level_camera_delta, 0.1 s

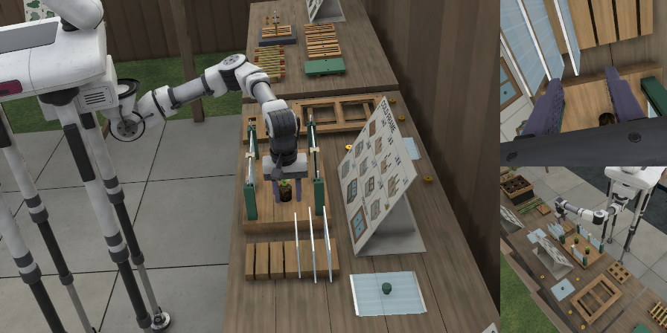R 1 863 1104, 0 100 -1, -100 0 3, 44. Base. Camera 1058, -6 56 82, 99 11 0

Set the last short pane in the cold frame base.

R511515461500500499500 B500500500
